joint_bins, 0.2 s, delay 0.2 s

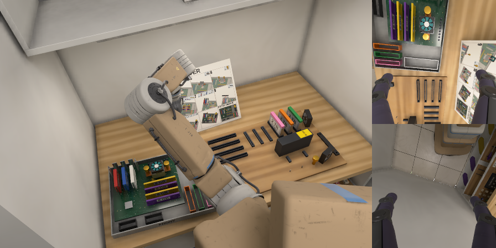R joints 153 3 -146 69 -85 72 35, 404 -243 380, 0 0 -100, 0 100 0, 126, tips 0 -74 146, 0 74 147. L joints 28 140 -50 98 -72 39 -29, 86 656 246, -4 3 -100, 18 98 2, 126, tips 0 81 143, 0 -81 143. Torso joints 479. Base. Camera -198 0 1006, 31 61 -73, 84 -53 -9

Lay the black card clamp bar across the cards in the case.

128 128 128 128 128 128 128 255 128 128 128 128 128 128 131 125 129 136 130 122 139 255 128 128 128 128 128 128 128 128 128 128
